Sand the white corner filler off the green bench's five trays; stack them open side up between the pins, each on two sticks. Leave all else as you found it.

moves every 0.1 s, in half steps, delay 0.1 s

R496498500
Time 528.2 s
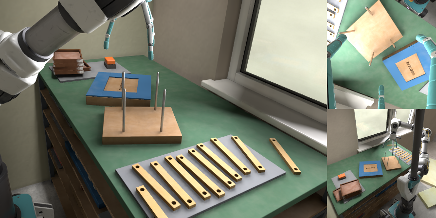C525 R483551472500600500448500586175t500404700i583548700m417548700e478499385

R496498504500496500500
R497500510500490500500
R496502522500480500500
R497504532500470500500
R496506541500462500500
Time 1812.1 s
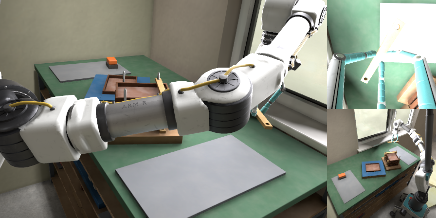C525 R577581438501600501400501494022t500480699i514508698m486508698e530543369

R498450500e478450518
R498450500e478448520
R498448500e476448520
R498454502e476448524
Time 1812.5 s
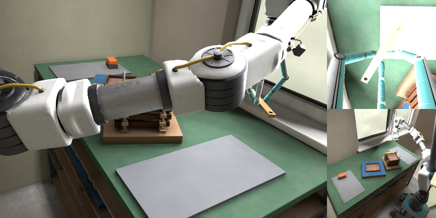C525 R577572438501600501400501494022t500480699i514508698m486508698e526534371

R500462504e476450526
R498474502e480458524
R498488502500500500500e488476519
Re495494514
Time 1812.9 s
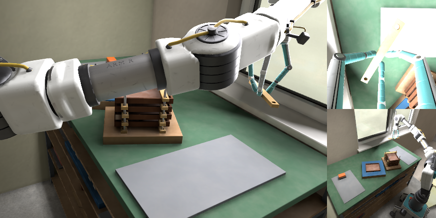C525 R577565439501600501400501494022t500480699i514508698m486508698e522525374

hold
hold
hold
hold
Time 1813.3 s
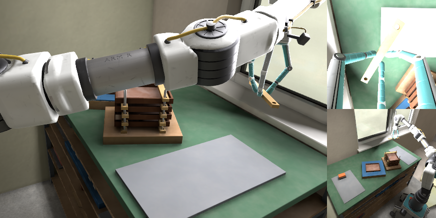C525 R578566439501600500400501494022t500480699i514508698m486508698e521524375

R496492500
R496480500
R490462501
R464454505500498500500
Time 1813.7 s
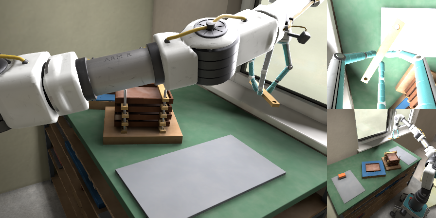C525 R578565439501600501400501494022t500480699i514508698m486508698e521524375

R435456512e499484484
R401472519498496500500e501486462
R380488523e502486454
R368500526500496500500
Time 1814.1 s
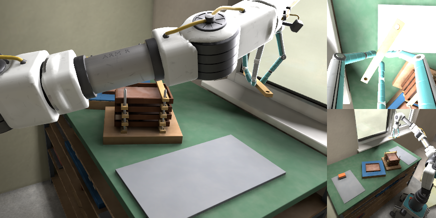C525 R570559441501600500400501493022t500480699i514508698m486508698e521521373

R364504526500496502500
R362508526
R362508526500496504500
R362508526
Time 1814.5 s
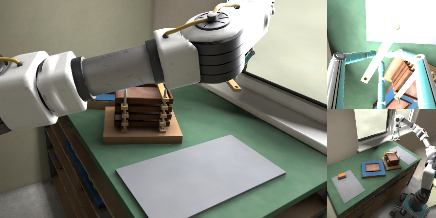C525 R549559445502600500400502491022t500480699i514508698m486508698e522520366

R364506526500496502500
R364506526
R366506526500496502500
R364506526500496502500
